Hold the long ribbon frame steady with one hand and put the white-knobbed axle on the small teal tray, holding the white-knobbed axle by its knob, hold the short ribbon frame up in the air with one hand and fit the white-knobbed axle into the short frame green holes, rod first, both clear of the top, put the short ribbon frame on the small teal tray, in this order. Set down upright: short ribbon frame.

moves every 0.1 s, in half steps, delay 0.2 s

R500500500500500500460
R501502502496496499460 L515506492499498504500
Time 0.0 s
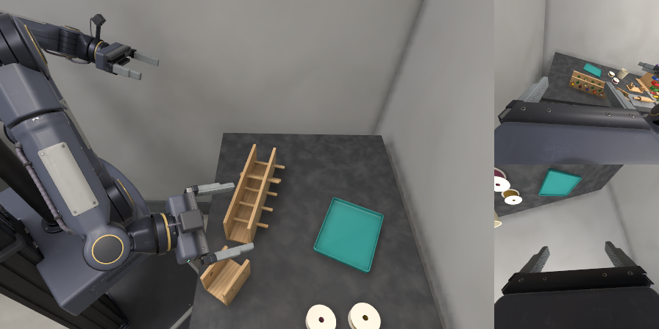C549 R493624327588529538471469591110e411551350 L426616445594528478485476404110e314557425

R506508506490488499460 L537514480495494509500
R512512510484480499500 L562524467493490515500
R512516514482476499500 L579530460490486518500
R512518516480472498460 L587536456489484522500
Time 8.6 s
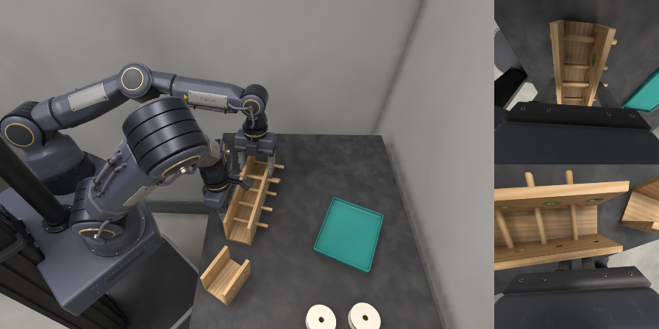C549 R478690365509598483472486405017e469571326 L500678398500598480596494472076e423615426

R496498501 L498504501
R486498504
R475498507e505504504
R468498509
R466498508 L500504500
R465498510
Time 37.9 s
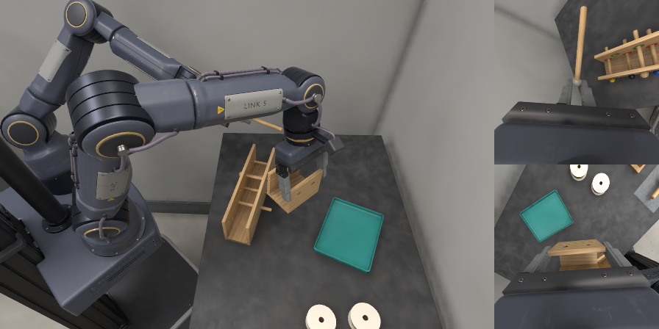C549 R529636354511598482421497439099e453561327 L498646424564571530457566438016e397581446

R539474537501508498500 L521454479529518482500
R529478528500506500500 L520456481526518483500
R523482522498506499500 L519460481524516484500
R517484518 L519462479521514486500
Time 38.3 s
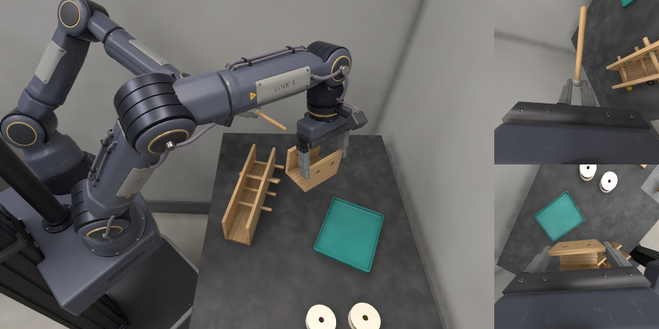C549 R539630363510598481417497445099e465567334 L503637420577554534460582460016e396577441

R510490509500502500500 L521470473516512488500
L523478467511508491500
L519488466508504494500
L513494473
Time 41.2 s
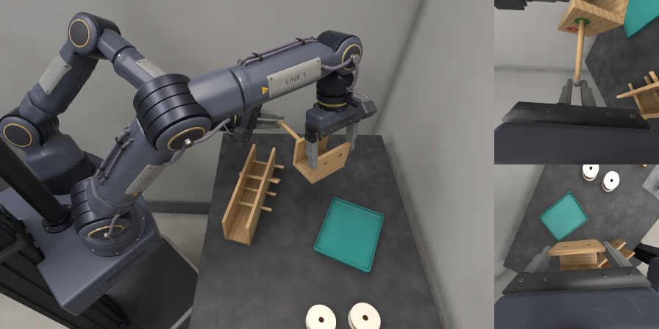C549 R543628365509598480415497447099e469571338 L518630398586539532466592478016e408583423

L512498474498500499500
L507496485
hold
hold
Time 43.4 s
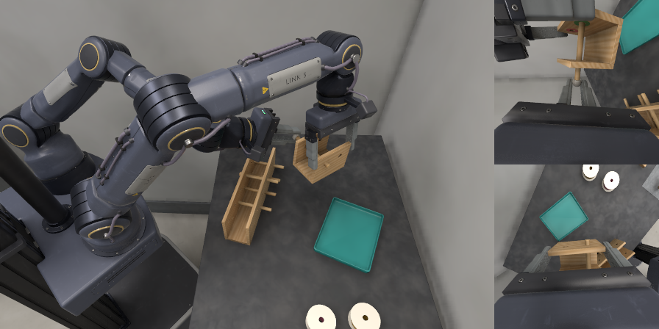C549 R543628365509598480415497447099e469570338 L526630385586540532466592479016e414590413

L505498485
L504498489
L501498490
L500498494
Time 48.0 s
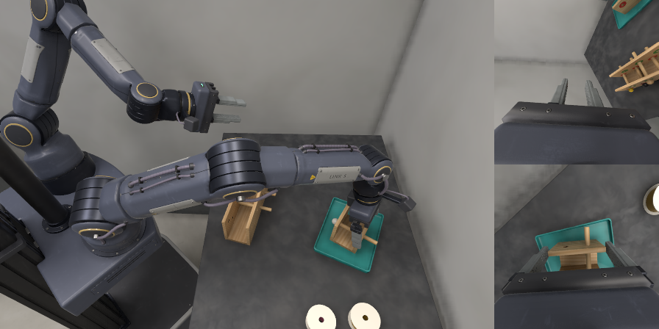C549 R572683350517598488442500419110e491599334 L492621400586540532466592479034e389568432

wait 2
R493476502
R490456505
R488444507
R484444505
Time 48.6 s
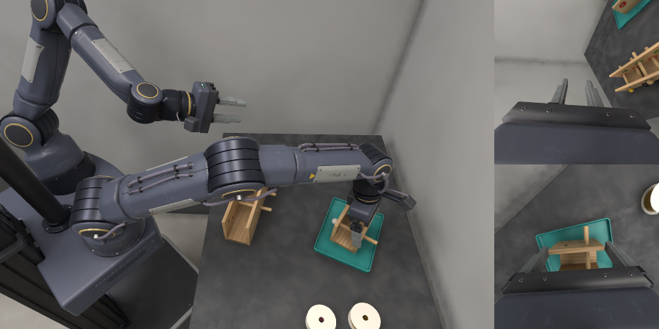C549 R571680350517598488442500419110e490598334 L493621400586540532466592479034e389568432

R477444499501500498500
R468448490502498494500
R454448480503498490500
R443452474505498491500
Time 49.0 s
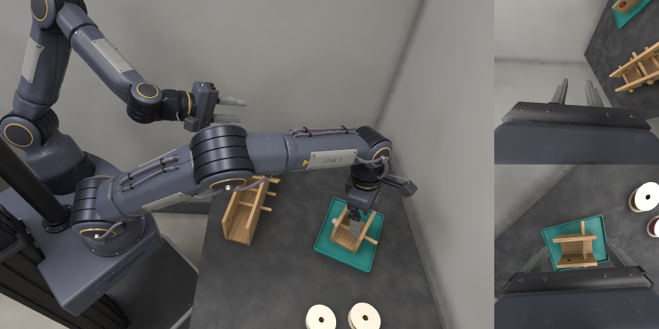C549 R567668350519598488442501419110e486590333 L492621400586540532466592479034e389568432

R441456474505498491500
R449462476505498491500
R458468481504498493500
R464474481502500494500
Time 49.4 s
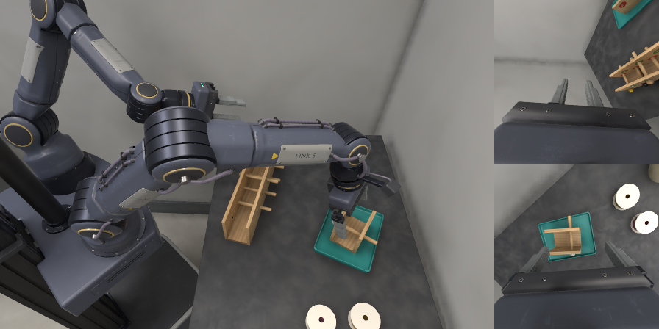C549 R556659345526596492444508418110e473575326 L492621400586540532466592479034e389568432

R471480487501500496500
R478484491501500496500
R487490494
hold
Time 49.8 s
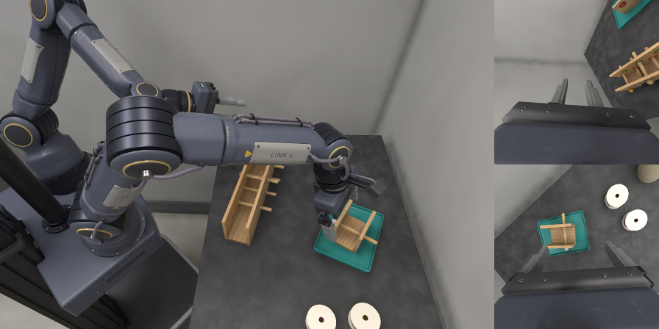C549 R549654342530595493445512418110e463568323 L492621400586540532466592479034e389568432

hold
hold
hold
hold
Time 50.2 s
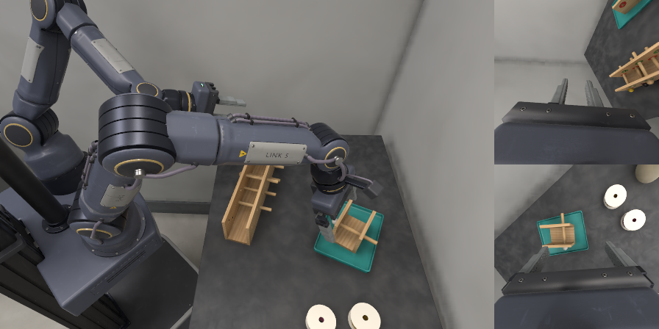C549 R548653341531595494445512418110e461567322 L492621400586540532466592479034e389568432

hold
hold
hold
hold
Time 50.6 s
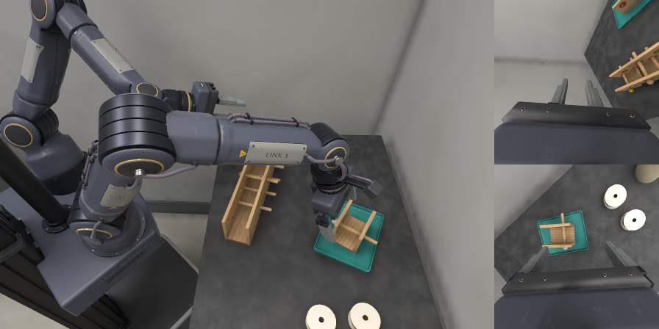C549 R548653341531595494445512418110e461567323 L492621400586540532466592479034e389568432

hold
hold
hold
hold
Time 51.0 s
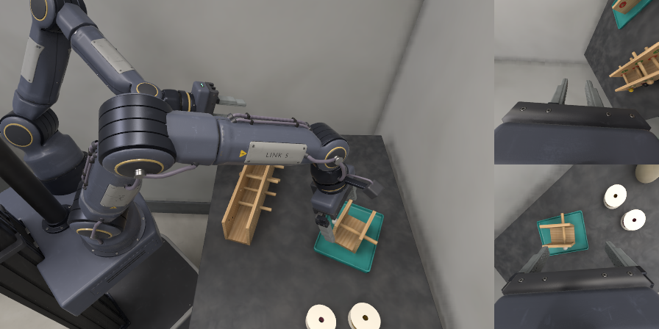C549 R548653341531595494445512418110e461567323 L492621400586540532466592479034e389568432

done
